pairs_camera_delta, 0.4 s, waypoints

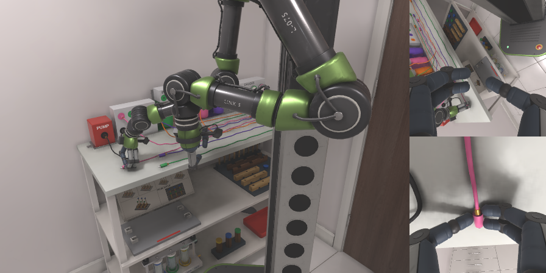R -325 128 1206, -16 97 20, 64 26 -73, 12, tips 0 -14 129, 12 14 130, -12 14 130. L -12 46 851, 22 45 86, -16 89 -43, 21, tips 0 20 130, 12 -18 131, -12 -18 131. Base. Camera 591, -4 -92 -40

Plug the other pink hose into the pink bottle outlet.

R: position x=+0 y=+1 z=+1 rotation rx=+0.0 ry=+0.4 rz=+0.1 grip=-12 thumb thumb_x=+0 thumb_y=+10 thumb_z=-5 index index_x=+0 index_y=-6 index_z=-2 middle middle_x=+0 middle_y=-8 middle_z=-3 | L: position x=+0 y=+0 z=+0 rotation rx=-0.4 ry=-0.1 rz=+0.1 grip=-1 thumb thumb_x=+0 thumb_y=+0 thumb_z=+0 index index_x=+0 index_y=-1 index_z=+0 middle middle_x=+0 middle_y=-1 middle_z=+0 | base forward=+0 left=+0 turn_left=+0.0
